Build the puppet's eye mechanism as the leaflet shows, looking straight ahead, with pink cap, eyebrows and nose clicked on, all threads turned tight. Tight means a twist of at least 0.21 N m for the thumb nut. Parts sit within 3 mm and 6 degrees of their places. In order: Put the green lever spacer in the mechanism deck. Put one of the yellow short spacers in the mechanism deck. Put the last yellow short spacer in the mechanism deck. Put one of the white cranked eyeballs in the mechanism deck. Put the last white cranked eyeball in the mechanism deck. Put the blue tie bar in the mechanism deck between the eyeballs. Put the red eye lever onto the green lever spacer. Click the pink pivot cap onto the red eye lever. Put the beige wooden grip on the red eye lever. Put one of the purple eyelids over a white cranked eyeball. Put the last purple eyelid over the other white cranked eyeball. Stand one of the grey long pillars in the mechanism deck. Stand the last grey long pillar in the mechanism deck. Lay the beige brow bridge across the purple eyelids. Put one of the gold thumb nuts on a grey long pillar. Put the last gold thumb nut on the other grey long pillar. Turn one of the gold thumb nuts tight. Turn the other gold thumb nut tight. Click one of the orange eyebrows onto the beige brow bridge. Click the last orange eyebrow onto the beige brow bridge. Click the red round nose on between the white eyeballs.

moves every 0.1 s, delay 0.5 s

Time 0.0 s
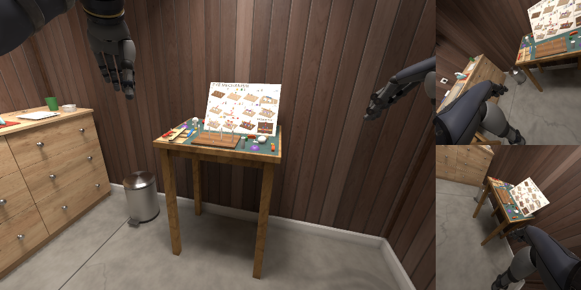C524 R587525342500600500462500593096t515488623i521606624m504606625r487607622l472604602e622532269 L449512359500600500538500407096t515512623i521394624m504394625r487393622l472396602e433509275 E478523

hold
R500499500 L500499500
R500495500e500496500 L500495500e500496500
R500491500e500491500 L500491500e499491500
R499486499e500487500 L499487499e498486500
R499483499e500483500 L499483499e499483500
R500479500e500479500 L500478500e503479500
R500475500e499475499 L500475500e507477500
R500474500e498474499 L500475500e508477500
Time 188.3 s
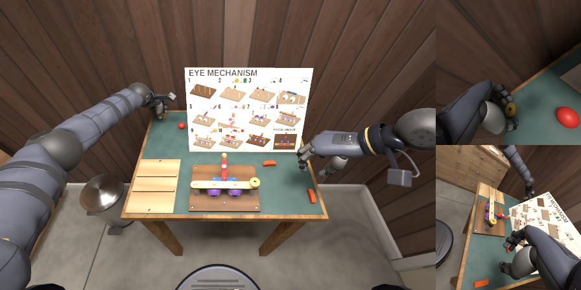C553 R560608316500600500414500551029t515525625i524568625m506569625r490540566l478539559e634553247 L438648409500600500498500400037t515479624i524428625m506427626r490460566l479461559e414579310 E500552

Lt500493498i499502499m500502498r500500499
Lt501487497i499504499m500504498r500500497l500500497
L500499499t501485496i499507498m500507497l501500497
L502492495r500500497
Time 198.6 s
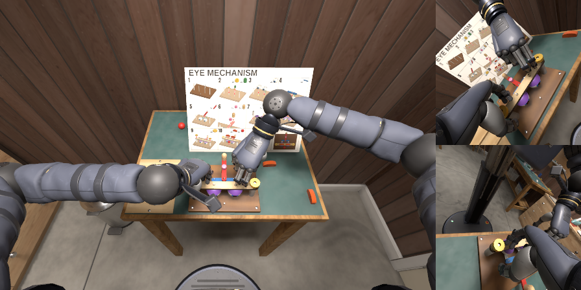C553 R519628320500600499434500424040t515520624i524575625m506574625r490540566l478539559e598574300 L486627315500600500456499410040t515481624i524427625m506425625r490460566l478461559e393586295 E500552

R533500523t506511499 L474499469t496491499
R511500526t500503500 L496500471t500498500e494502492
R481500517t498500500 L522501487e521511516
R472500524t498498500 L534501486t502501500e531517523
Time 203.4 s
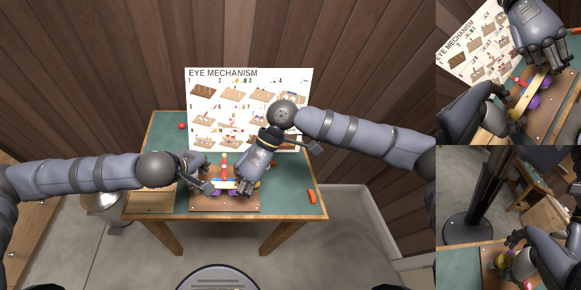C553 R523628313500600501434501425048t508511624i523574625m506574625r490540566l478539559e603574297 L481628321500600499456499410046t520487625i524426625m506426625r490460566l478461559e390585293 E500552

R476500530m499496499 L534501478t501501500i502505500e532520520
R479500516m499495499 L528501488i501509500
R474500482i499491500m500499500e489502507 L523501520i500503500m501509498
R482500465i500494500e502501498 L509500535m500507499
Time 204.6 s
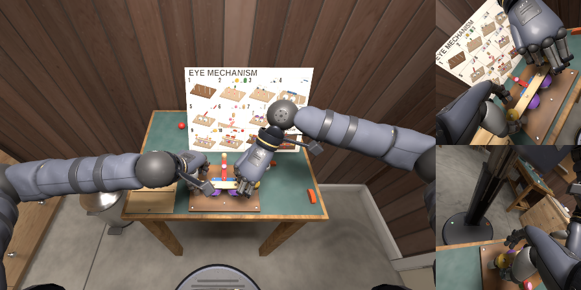C553 R523628311500600501434501425050t511509625i524574625m506574625r490540566l478539559e605574295 L480628323499600499456499410048t518489625i524426625m507426625r490460566l478461559e388584292 E500552

R476500530 L535501478t501501500
R479500516m499495499e479499516 L529501489i501509499
R474500482i498490499e490501507 L523501520m501510498
R482499465i499494499m500500499 L509499534i500501500m500506499
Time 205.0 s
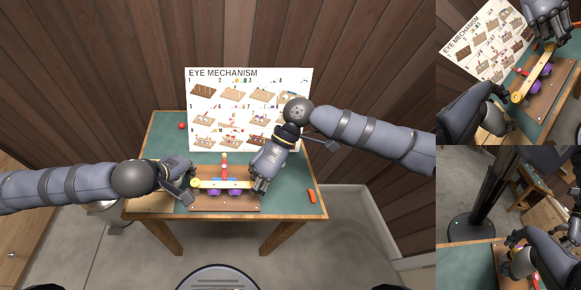C553 R530628317500600499435499424040t517521625i524574625m508578626r490540566l479539559e607574294 L474628316499600501457500410041t514480624i522421626m507426625r490460566l478461559e383583288 E500552

R505500477i500499500m500501500 L488499519i500499500m500501500
R519500486 L477500509
R517500478 L477500516m500499500
R520500485t509506500i500501500 L485500511t491496499
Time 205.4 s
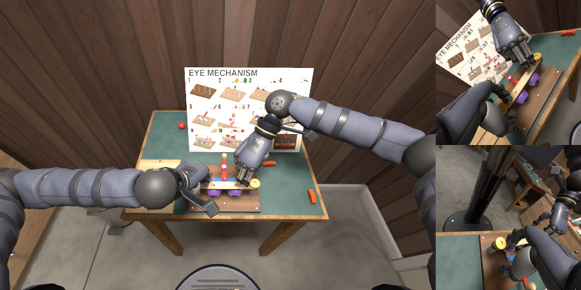C553 R519628320500600499434500425040t515520624i524575625m506574625r490540566l478539559e598574300 L486628315499600500456499410039t515481624i524427625m507425625r490460566l478461559e394588295 E500552

R532500512t508513500 L497499489t490489499
R525500528t503507499 L505500476t496490499
R495501521t499501500e488498512 L505500486t500497500
R475500518 Lt502501500
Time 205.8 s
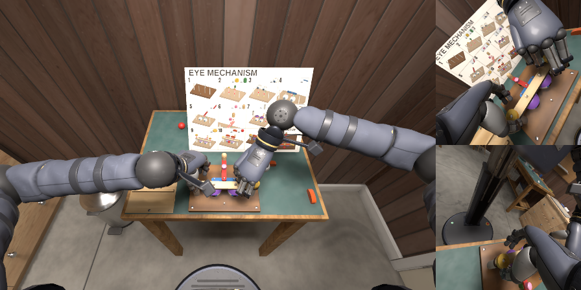C553 R522628313500600501434500425048t508511624i524574625m506575625r490540566l478539559e603574297 L481628321500600499456499410045t523487625i524426625m507426625r490460566l478461559e390585293 E500552

R473500530t498498500m499495499 L498501500
R484500520i500499500m499493499 Lt502502500
R498500490i499492500m500498500
R506501473i499493499
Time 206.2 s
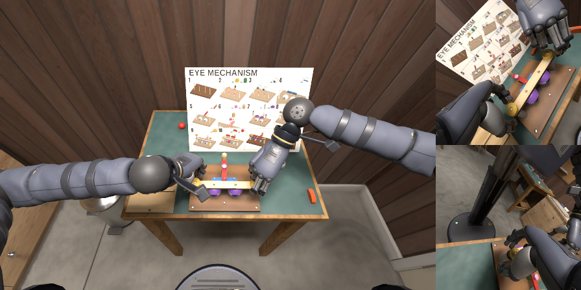C553 R532628317500600499434499425040t517521624i524574625m507577626r490540566l479539559e608573292 L480628318500600500456500410038t512479624i524426625m507426625r490460566l478461559e388586291 E500552

R506500480i500495499m500501500
Ri500499500
Ri500501500
hold
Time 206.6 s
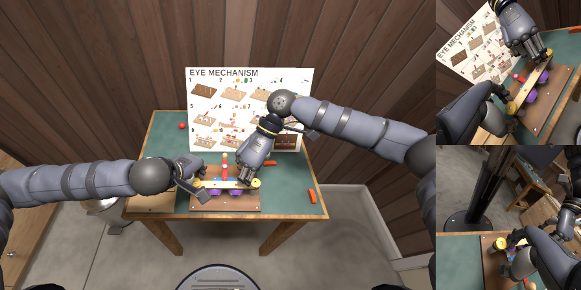C553 R524628323500600499434500425041t515519624i524578626m506574625r490540566l478539559e601574299 L481628317500600499456499410040t515481624i524426625m507426625r490460566l478461559e389586290 E500552

Ri500501500
hold
hold
R500500500
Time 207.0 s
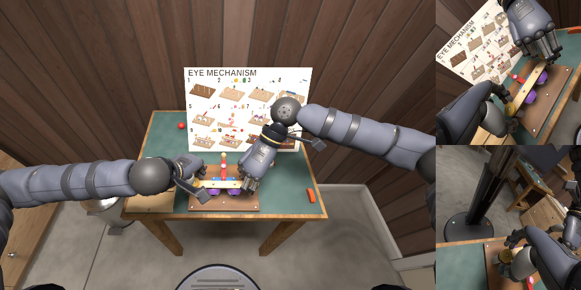C553 R524628317500600500434500425039t515519624i524573625m506574625r490540566l478539559e603574297 L480628318500600500456499410040t515481624i524426625m507426625r490460566l478461559e388586291 E500552

hold
hold
R501500500
R504500500
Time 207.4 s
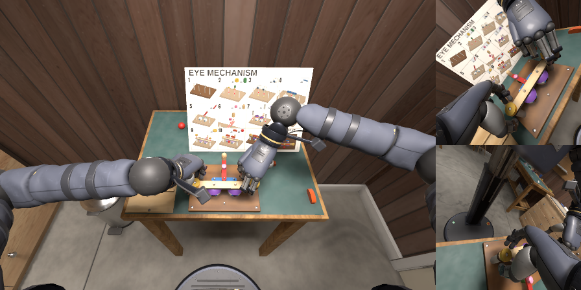C553 R524628317500600500434500425040t515519624i524574625m506574625r490540566l479539559e603574297 L480628317500600499456499410040t515481624i524426625m507426625r490460566l478461559e388586291 E500552

R519500500
R530500501
R511500503e505495497
R484500509m500494499
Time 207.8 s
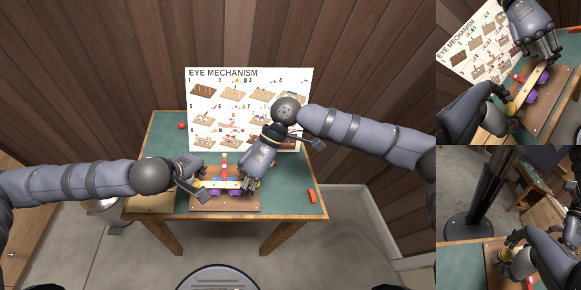C553 R525628317500600500434500425040t515519624i524574625m506574625r490540566l478539559e604574296 L480628317500600499456499410040t515481624i524426625m507426625r490460566l478461559e388586291 E500552

R473500523m499493499
R475500529m498492498
R474500504m499492499
R475500472i498491499m500499500
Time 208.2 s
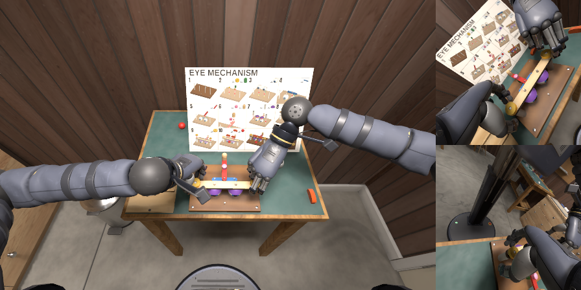C553 R532628317500600500434500425043t515519624i524574625m507580626r490540566l479539559e608573293 L480628317500600500456499410040t515481624i524426625m507426625r490460566l478461559e388586291 E500552

R495499468i500498500m500502501
R517498482e519495488
R521500483m500502500
R518500479t509503501
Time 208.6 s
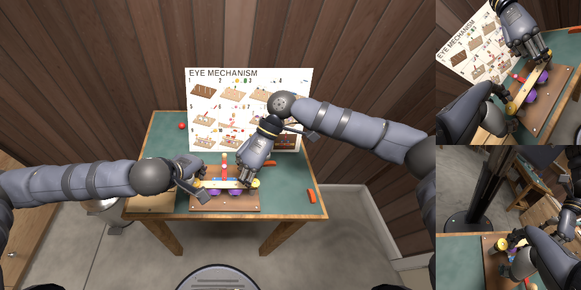C553 R521629322500600499434500425040t515519624i524576625m506572625r490540566l478539559e599575300 L480629317500600499456499410040t515481624i524426625m507426625r490460566l478461559e389586290 E500552

R527500497t512508501
R534499520t509512500
R511499525t502504500
R481501519t498500500
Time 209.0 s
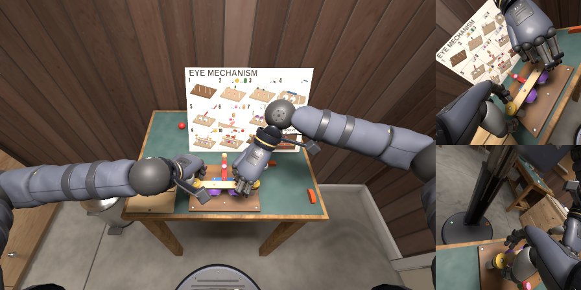C553 R522628314500600501434500425044t507515624i524574625m506574625r490540566l479539559e602575298 L480628317500600499456499410040t515481624i524426625m507426625r490460566l478461559e389586291 E500552

R471501524
R478499530m498494499
R491499506m499494500e495497505
R503500479i498490499m500499500e513495492
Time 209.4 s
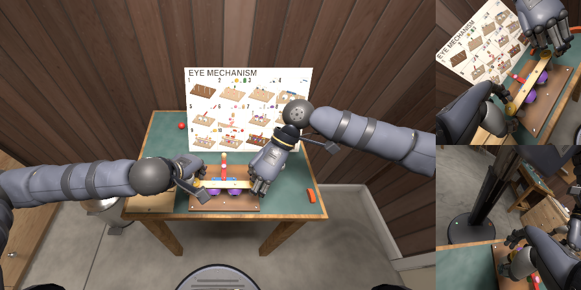C553 R532628317500600500434500425039t518520625i524574625m506575625r490540566l479539559e609573293 L480628318500600500456500410040t515481624i524426625m507426625r490460566l478461559e388586291 E500552

R506500475i499493499e514498490
hold
Ri500500501
Ri500502501
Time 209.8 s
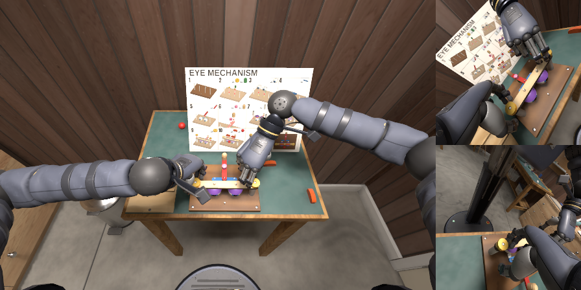C553 R524628324500600499434500424043t515520625i525581626m506575625r490540566l479539559e601574299 L480628317500600500456500410040t515481624i524426625m507426625r490460566l478461559e389586291 E500552

hold
hold
R502500499500505500500t500509500i500490500m500492500 L501499499500507500500t500492500i500508500m500508500
R501500499500509500500t500512500i500488500m500488500 L500499499500512500500t500489500i500511500m500512500e491489498
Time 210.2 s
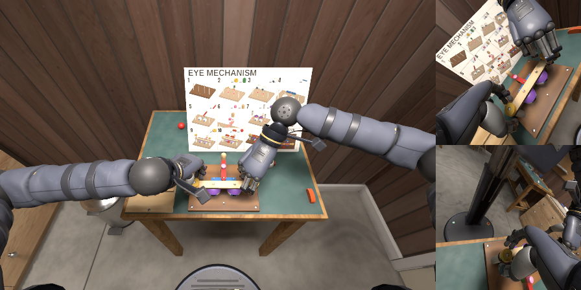C553 R525628317500600500434500425039t515520625i523572625m506574625r490540566l479539559e603573297 L480628318500600500456499410040t515481624i524426625m507426625r490460566l478461559e388586291 E500552

Rt500508500i500493500m500489500 L499500500500509500500t500489500i500511500m500511500
R499500500500502500500t500502500i500495500m500499500 Lt500497500i499500500m500499500
Rt502521493i499489496m500492496r500500499l500500499 Lt500493498i499505498m499505497
Rt504539482i497480492m499483491r500500497l500500497 Lt503472489i497516495m499516493r500500498l501500498
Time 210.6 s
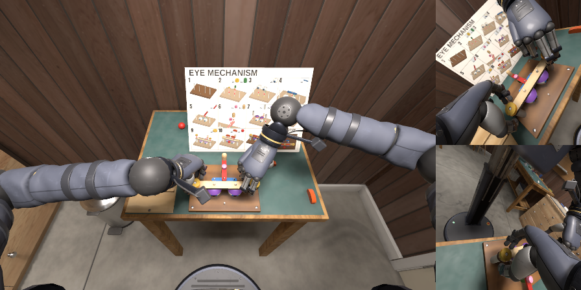C553 R524628317500600500434500425039t515520625i523574626m506574625r490540566l479539559e604573297 L480628317500600499455499411040t515481624i524426625m507426625r490460566l478461559e388586291 E500552

Rt506545476i496476490m499479489l501500497 Lt506456477i497526490m499525488r500500497
R499499500500501500500t505543478i496477490r500500497 L500500500500501500500t507453472i496528488m499527486l501500497
R499499500500507500500t506543477i496476490m500478490r500500497l501501498 L500500499500507500500t507452471i495528488m497527486r500500497
R499499500501513500500t505541479m499480490l501500498 L501500498500514499500i493526489m495526487r500500497l501500498
